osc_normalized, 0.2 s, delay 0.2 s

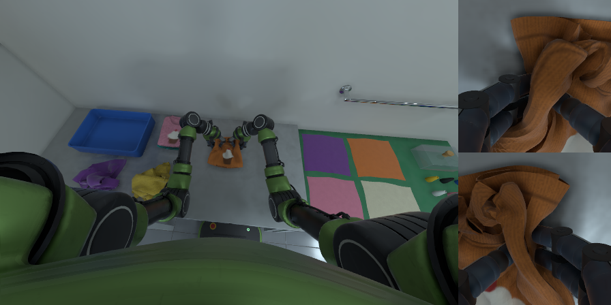R 545 -1 20, -1 16 -99, -5 -99 -16, 5, tips 0 -18 146, 12 5 147, -12 4 147. L 538 114 20, 0 -16 -99, 12 -98 16, 4, tips 0 17 145, 12 -3 146, -12 -4 147. Base. Head 5 62. Camera 96 6 784, 47 4 -88, 9 -100 0

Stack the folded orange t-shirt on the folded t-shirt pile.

[-0.010, 0.003, 0.059, -0.007, -0.049, -0.013, 1.00, 0.000, 0.000, 0.000, 0.000, 0.000, 0.000, 0.000, 0.000, 0.000, -0.003, 0.006, 0.059, 0.002, -0.056, 0.000, 1.00, 0.000, 0.000, 0.000, 0.000, 0.000, 0.000, 0.000, 0.000, 0.000, 0.000, 0.000, 0.000, 0.000, 0.000]
